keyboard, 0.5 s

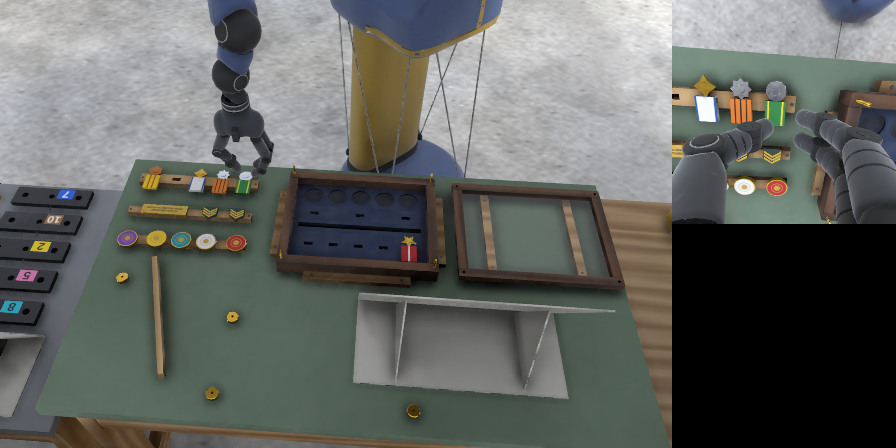R -206 1000 988, 1 100 0, 100 -1 -6, 25, tips 0 -24 176, 15 23 178, -15 23 178. Base. Camera 1094, 1 78 63, 100 -1 0

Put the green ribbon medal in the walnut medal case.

> a9 f27 w5
